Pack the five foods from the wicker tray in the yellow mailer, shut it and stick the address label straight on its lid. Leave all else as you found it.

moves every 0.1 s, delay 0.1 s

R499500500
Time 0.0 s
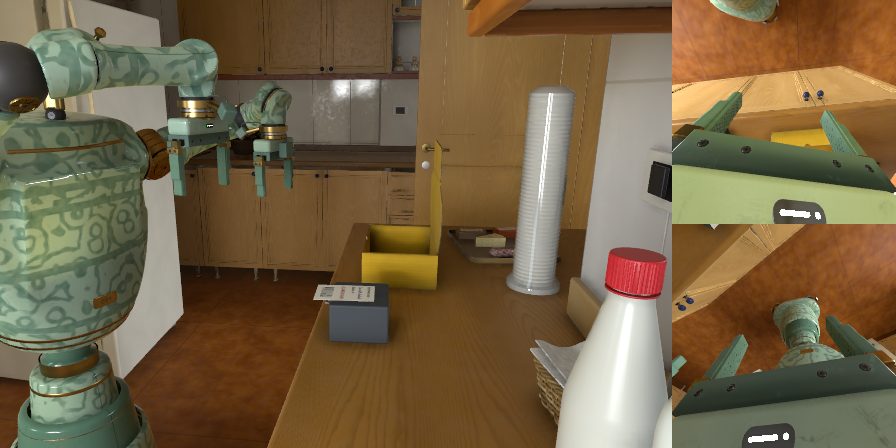C515 R438547484501600500454501411110e388498431 L462564560499600500546500589110e434522625

R497501496 L500500500500502500500
R493504489500500499500 L502500501501504500500
R486509478499500498500 L505501502501508500500
R480514467499500497500 L508502503502513500500e504506499
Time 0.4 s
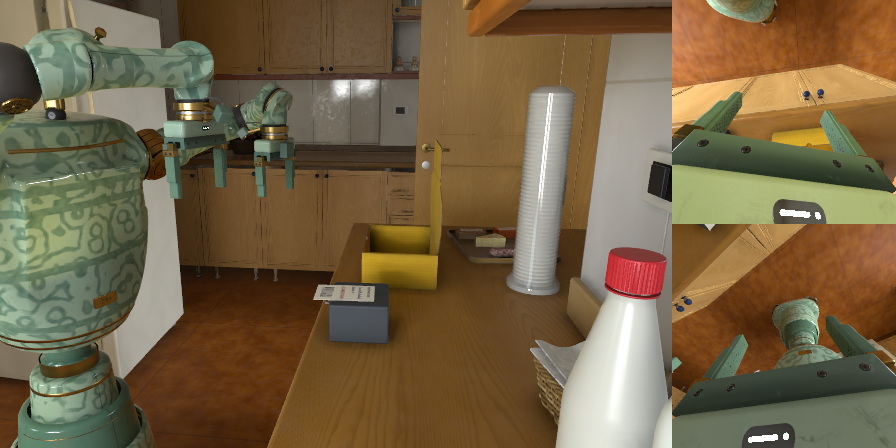C515 R437548481502600500454501411110e387498428 L463564560499600501550500587110e434522625

R476517460498500497500 L510503505502517500500
R474518456498500496500 L511504505502518500500
R473517454498500496500 L512504506502518499500
R472517453498500496500 L512503507503519499500
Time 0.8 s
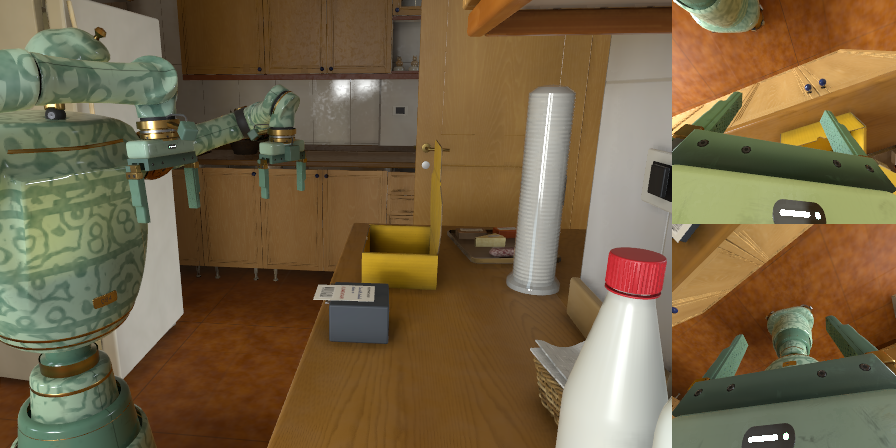C515 R427556463508600498454501411110e377501412 L468566562499600503569498572110e436524624

R473517454497500496500 L512504508503519500500
R473517454497500496500 L512504509502519500500
R474516454497500496500 L512504510502518500500
R473516454497500495500 L512504511502518500500
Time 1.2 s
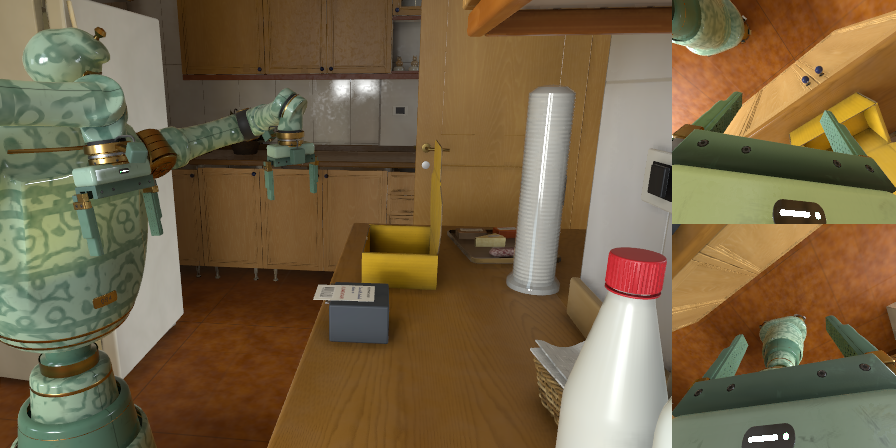C515 R416563443515599494454502411110e360507396 L473568566501600506587496549110e436525624

R473517454497500495500 L512504511502519500500
R473517454497500495500 L511505512503519500500
R473517455496500495500 L511505513503518499500
R472518455496500495500 L510505514502518499500
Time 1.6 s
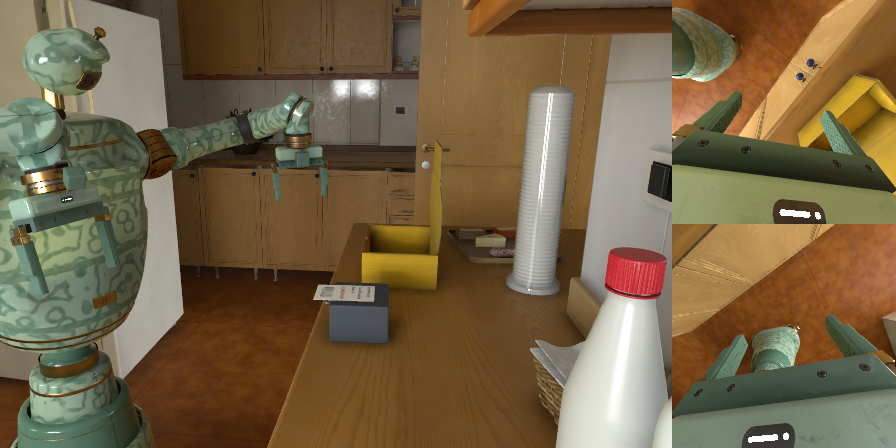C515 R404570423522597490455502411110e337516386 L478570571502600509597495524110e436528624

R473518457497500495500 L510505515502519500500
R474518460497500495500 L510506515502519500500
R478515467497501496500 L509507516503519500500
R484511476497501498500 L508507517503518500500
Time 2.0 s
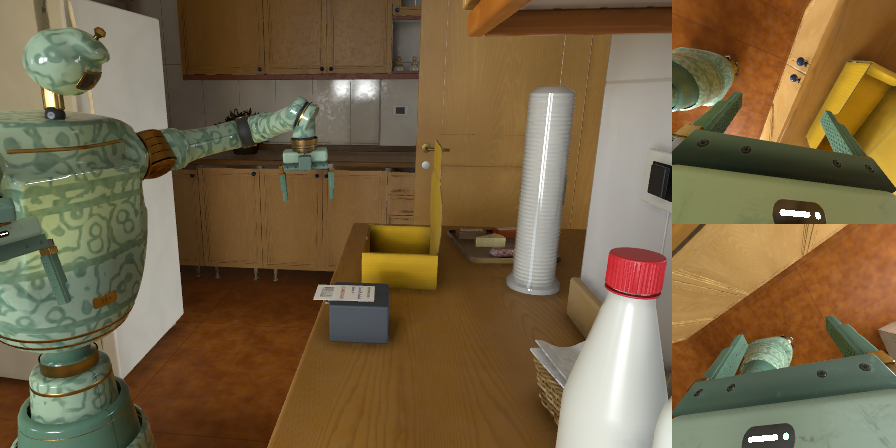C515 R393578406530594487455502411110e313530384 L482572577505599511600495496110e435531626

R491506486 L508508519502518500500
R497502494499500500500 L507509520502518500500
L506510522502519500500
L504510522502519500500
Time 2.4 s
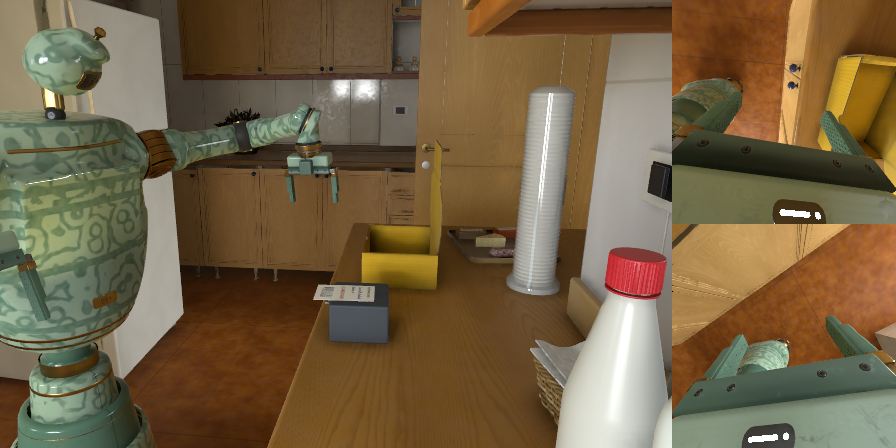C515 R390581401531594484454500411110e304536386 L486576585508599512595496469110e432534629

L502511524502519500500
L501512525502519500500
L499514527502519500500
L496516529502519500500
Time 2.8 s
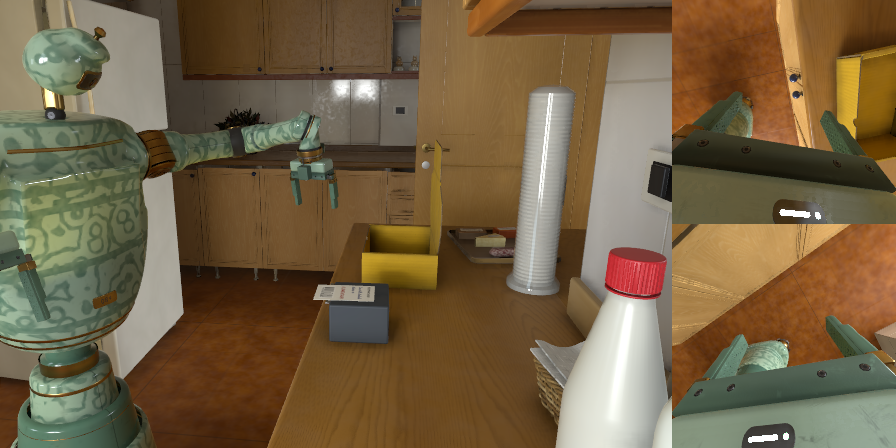C515 R390581401531594484454500411110e304536386 L487581595511599512582498443110e426539633

L493518530502518500500e476519511
L491518530502517500500
L491516525501514500500
L493512519501510501500
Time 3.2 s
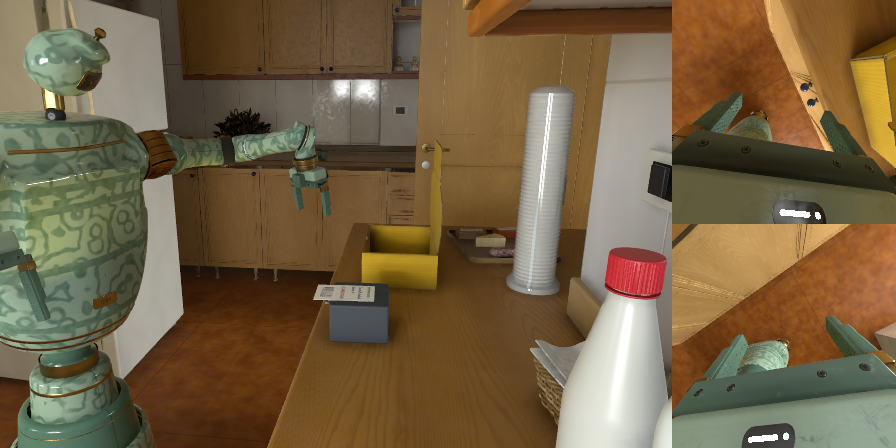C515 R390581401531594484454500411110e305536386 L484589608514598511565499424110e417546638

L496506511501506501500
L498502505
hold
hold
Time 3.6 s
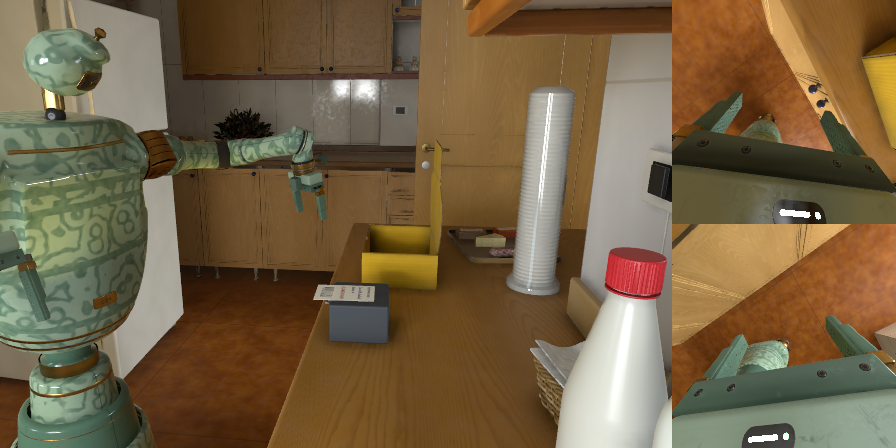C515 R390581401531594484454500411110e305536386 L482591612514599510559500419110e412549640

hold
B500501500
B499503498
B498506496
B497510494
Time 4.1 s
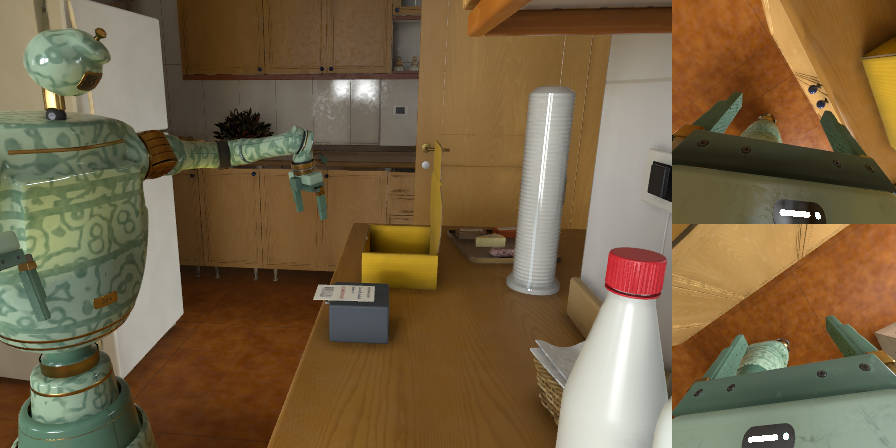C515 R390581401531594484454500411110e304536386 L483591612514599510559500419110e412549640

B497513493
R500499501 B496516491
B495519489
B494522487
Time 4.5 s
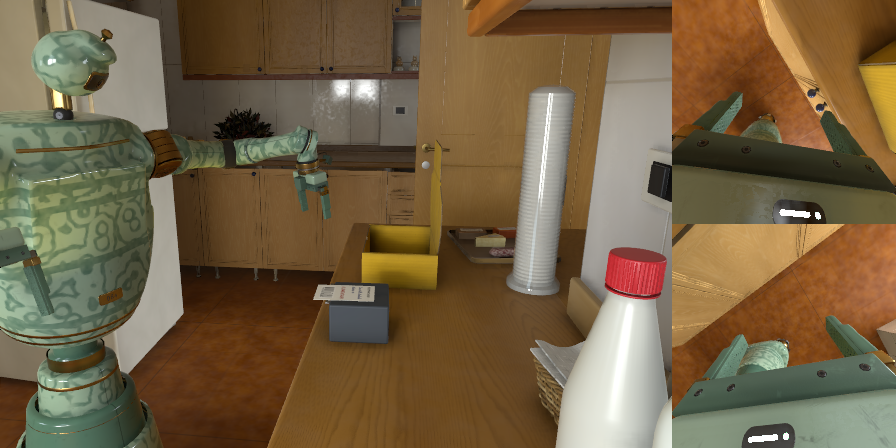C515 R388581406530594483452500412110e303536392 L486591615514599510557500418110e416549644

B493524486
B492527484
L500500500 B492531483
B491534481
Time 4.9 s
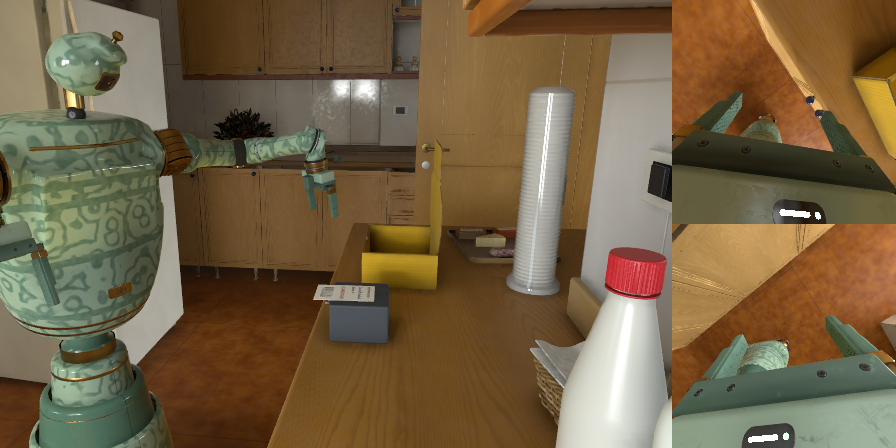C515 R385581415530594482448500415110e300536404 L492591619514598510553500415110e423549651

B491535480
B490538478
B490540477
B489541476
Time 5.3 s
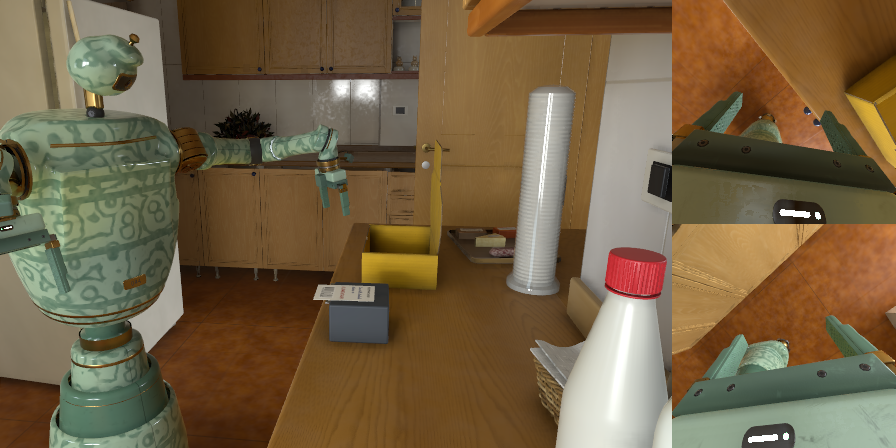C515 R382581428529594480443500418110e296536422 L502591625515598509548500412110e435549661

B488544475
B488546474
B488547473
B488548473
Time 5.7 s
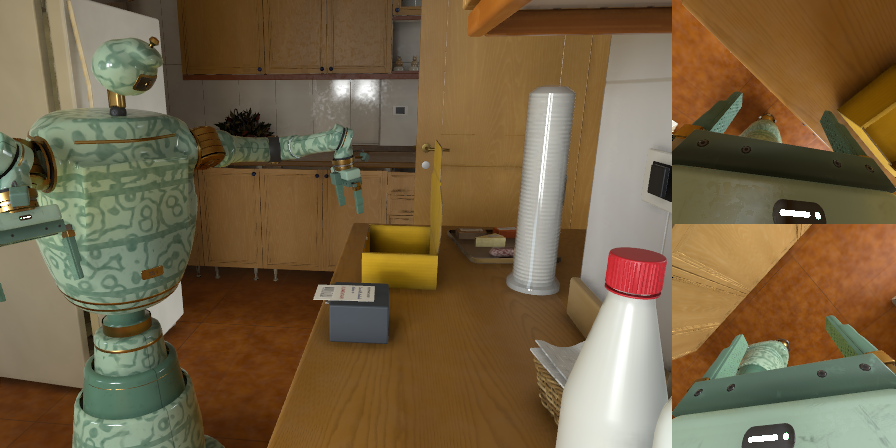C515 R380580445527594478437500422110e294536445 L514591632516599507541500409110e449549673

B487549472
B487550472
B487550471
B487551471
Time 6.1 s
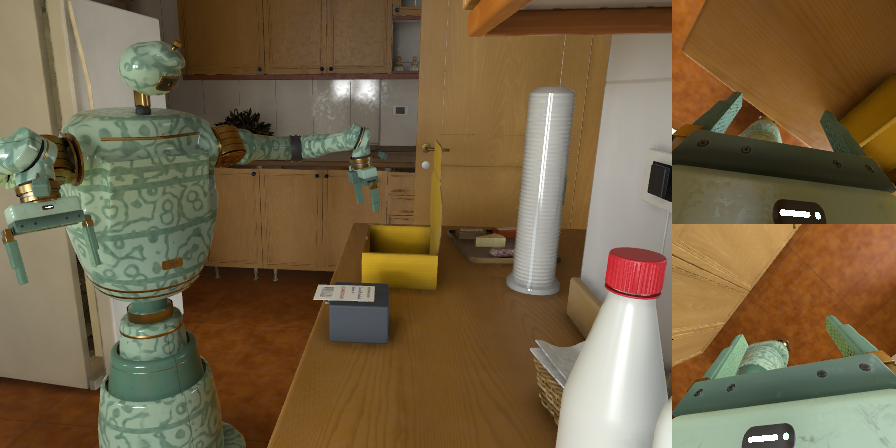C515 R378580463525594476431500428110e292536470 L528591638516599506534500406110e466549684

B487552470
B487552471
B487551471
B487550471
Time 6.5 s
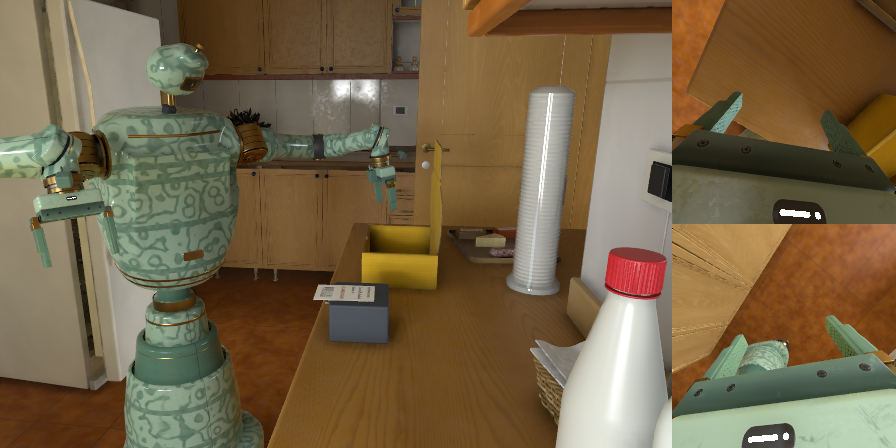C515 R379580482523594474425500434110e294536496 L543591644517599505525500403110e486549695

B487550471
B487549472
B487549472
B488548473
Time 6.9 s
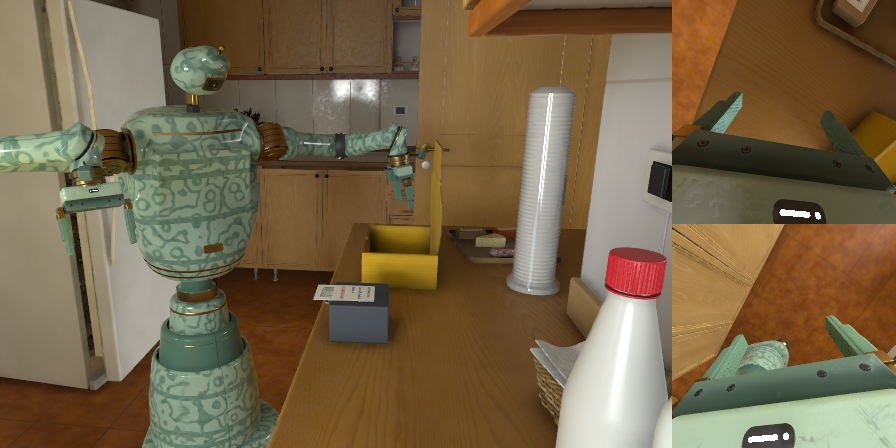C515 R380580501521594472419500441110e297536522 L558591648517599503517500401110e505549703

B488546474
B489544475
B489543475
B489541476
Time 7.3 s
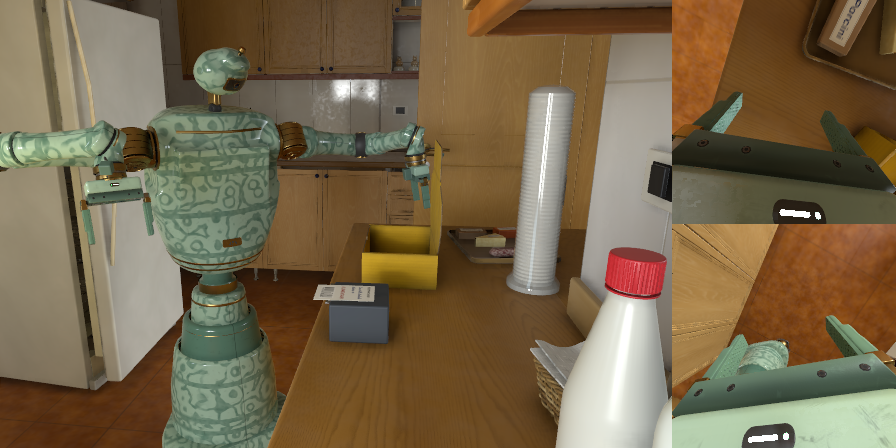C515 R383580517518594471415500448110e302536545 L572591650517599502509500400110e524549710

B490539478
B490537479
B491535480
B492532482
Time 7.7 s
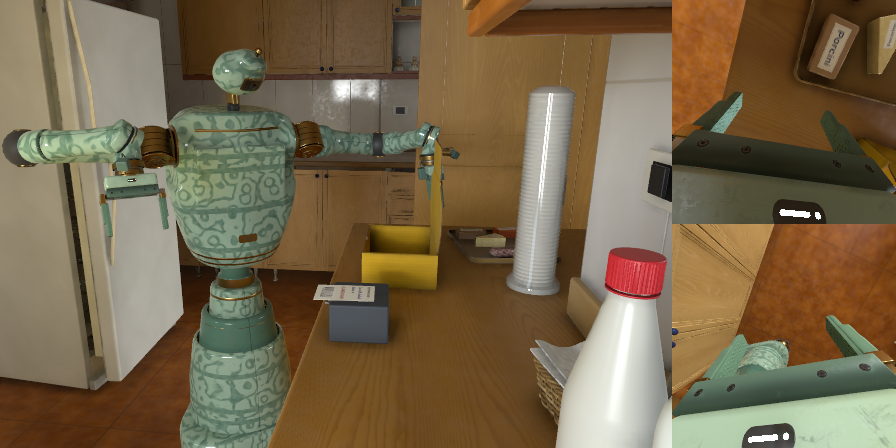C515 R387580531516594469412500453110e308536565 L584591651517599501502500400110e540549714

B492529483
B493526485
B494523486
B494521488
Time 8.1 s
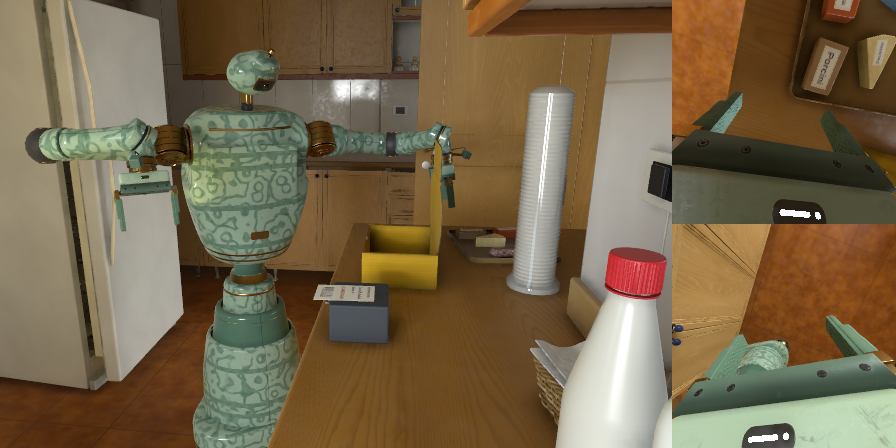C515 R390580541515594469409500458110e313536580 L592591651517599500498500400110e553549717

B495518490
B496515492
B497511494
B498508495
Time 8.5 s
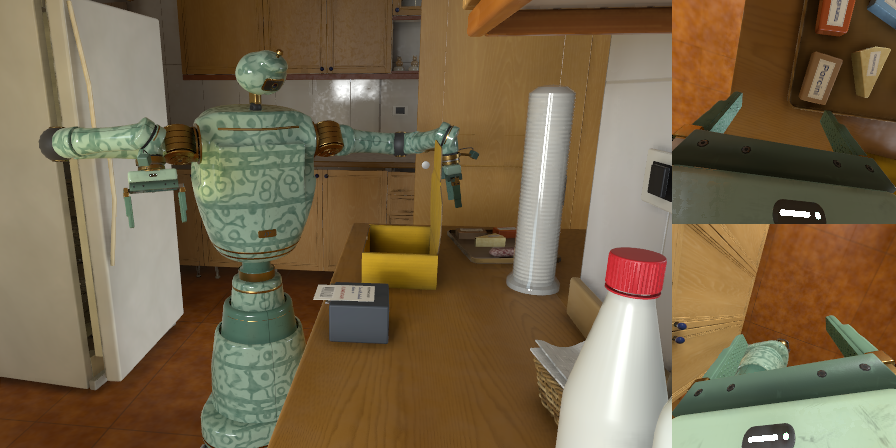C515 R392580547514594468408500460110e317536588 L598591652517599499495500400110e561549718

B499505497
hold
hold
hold
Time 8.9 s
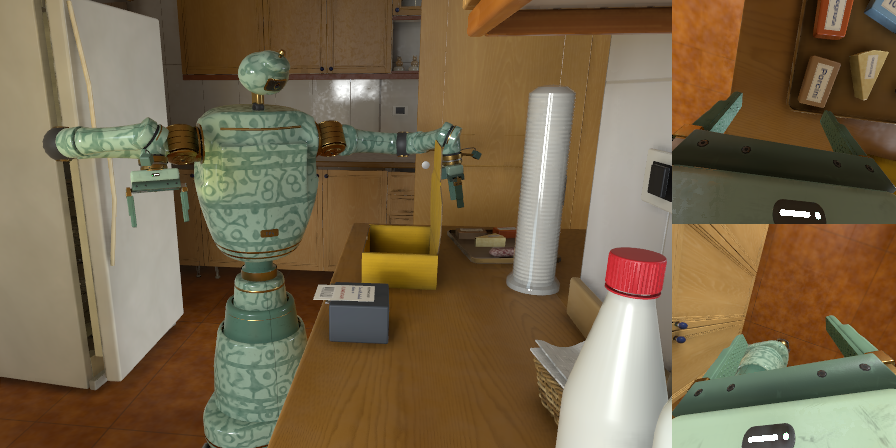C515 R393580548514594468408500461110e318536591 L599591651517599499494500400110e563549718

L502500492500500500472
L506500484
L510500473500501500500
L512500466
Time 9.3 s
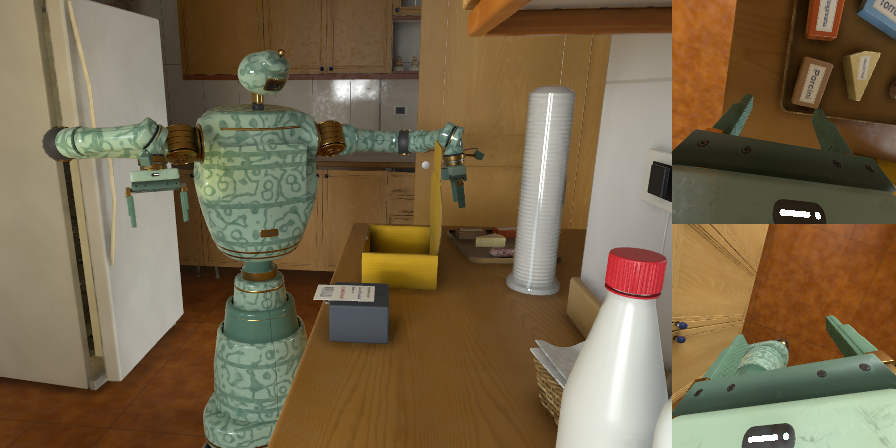C515 R393580548514594468408500461110e318536591 L601591647517599499494500400082e565547715

L510500469
L507500478
L504500489
hold
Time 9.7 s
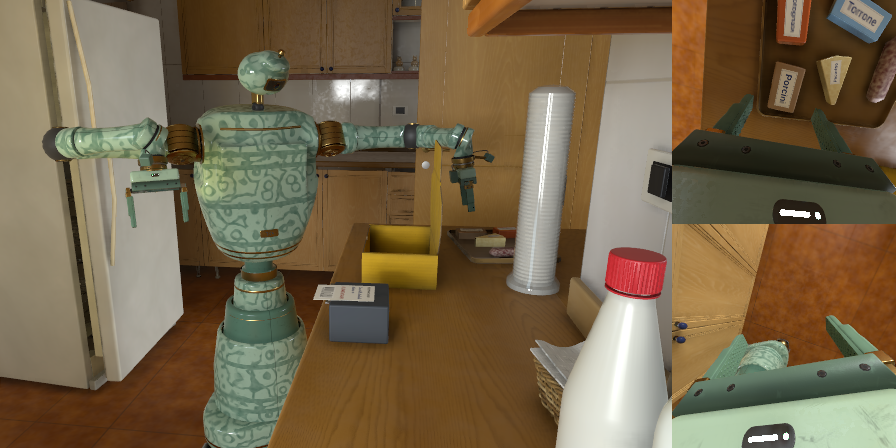C515 R393580548514594468408500461110e318536591 L605592635517599500493501400082e570540704

hold
hold
hold
L501507500499501500484
L502517500
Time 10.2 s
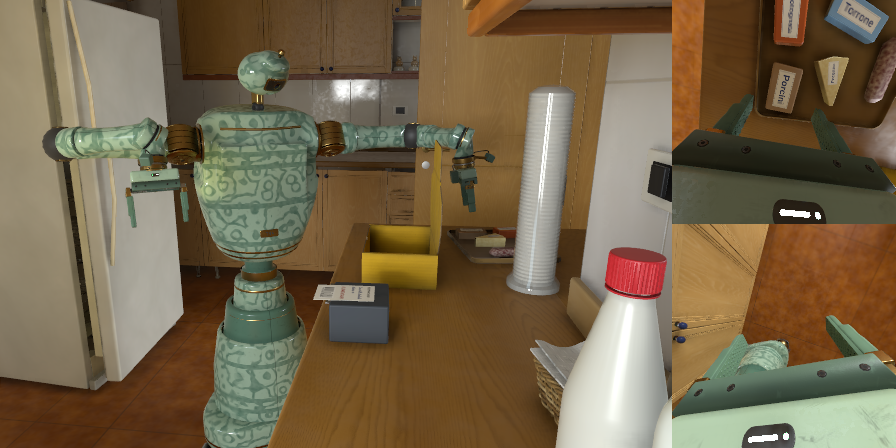C515 R393580548514594468408500461110e318536591 L605592635517598499493500400076e570540703

L504528500
L506535500
L506534500
L504529500
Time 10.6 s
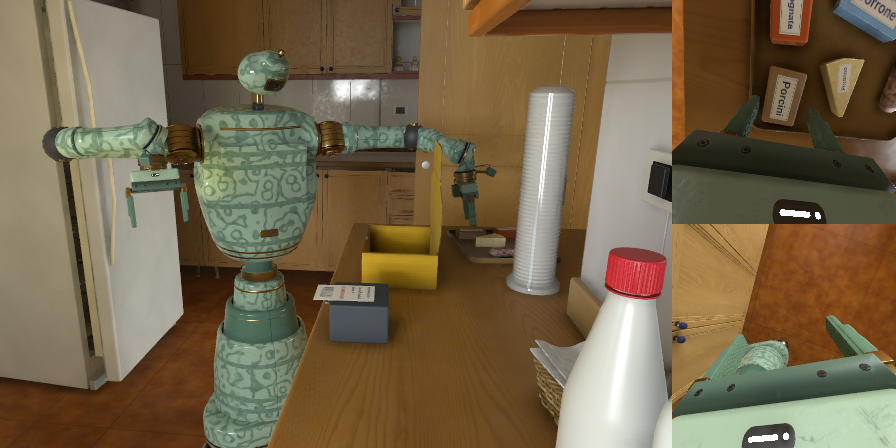C515 R393580548514594468408500461110e318536591 L607605635517599499492500400066e570541703

L503523500
L502517500
L501509500
hold
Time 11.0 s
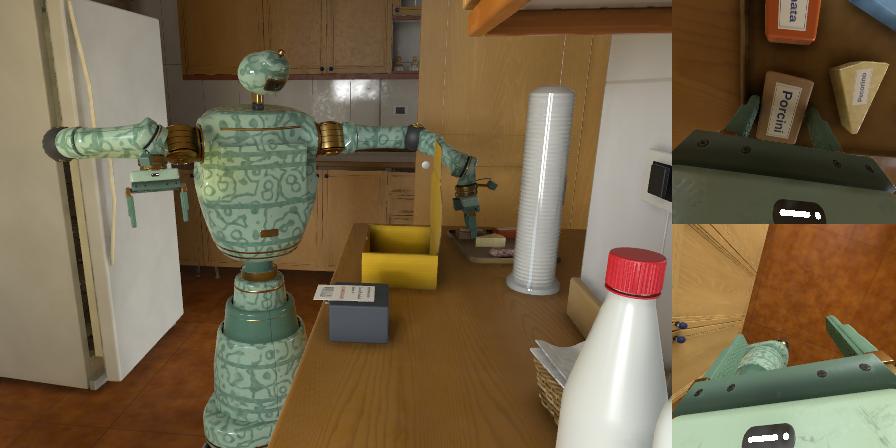C515 R393580548514594468408500461110e318536591 L608614635517599498492500400066e571541700

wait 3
L500500500500500500497
L500500500500500500496
hold
L499499501500500500497
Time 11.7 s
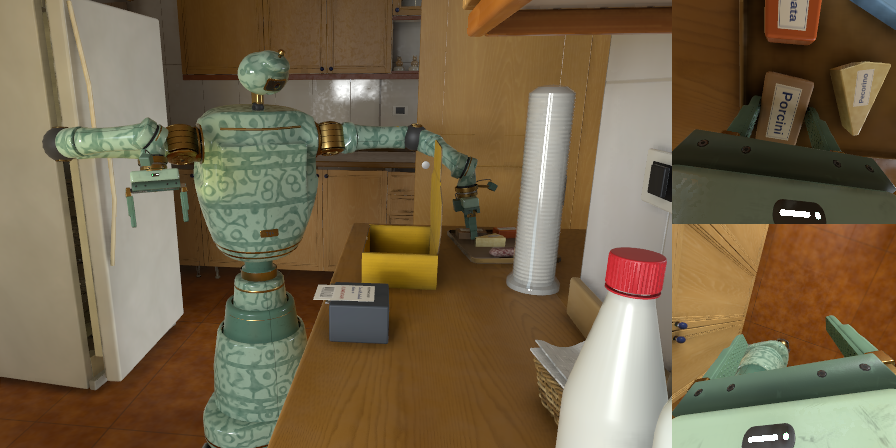C515 R393580548514594468408500461110e318536591 L608614635517599498492500400062e571541700

hold
L500500500500500499497
hold
L500500500500500500497
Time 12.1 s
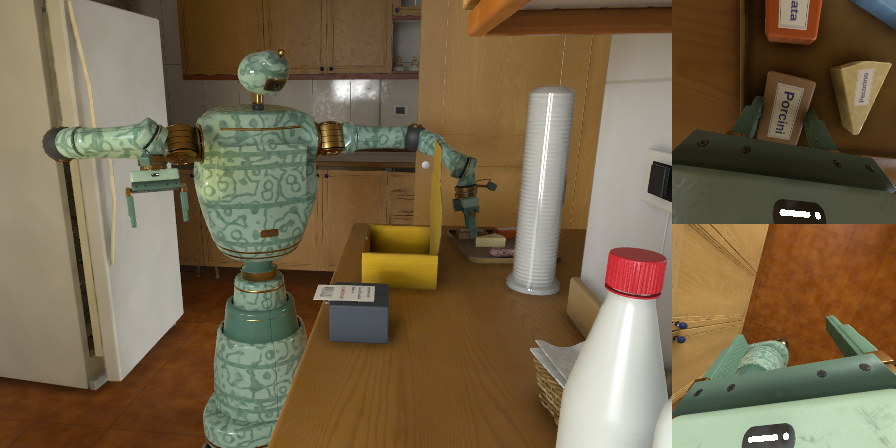C515 R393580548514594468408500461110e318536591 L608614635518598498492500400056e571541700

hold
hold
L499495501
L498487501
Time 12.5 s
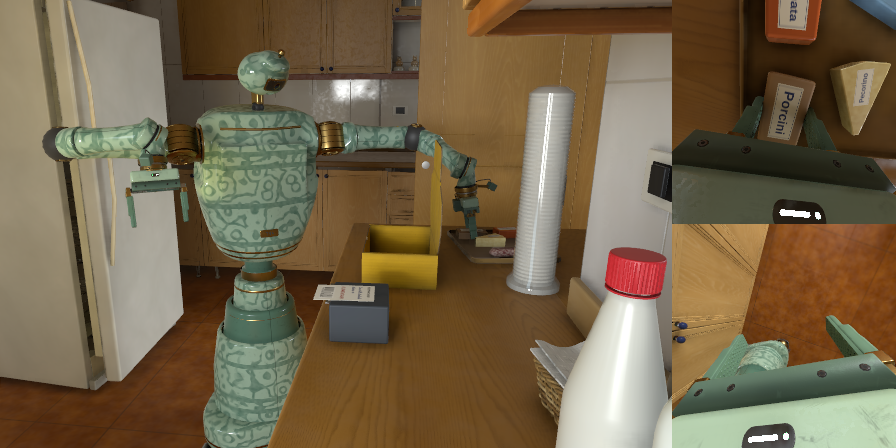C515 R393580548514594468408500461110e318536591 L608614635518598498492500400054e571541700

L494478501
L486469500
L474467500501500502500
L461470499502501503500
